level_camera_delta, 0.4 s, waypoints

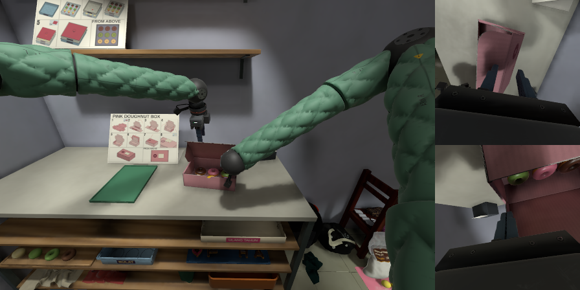R 82 386 640, 13 52 84, -99 0 16, 1. L -73 272 680, 4 97 25, 14 -25 96, 40. Base. Camera 508, 0 42 91, 100 0 0

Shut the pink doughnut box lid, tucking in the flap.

R500500500499500500499 L500532499491500501501 B500500500
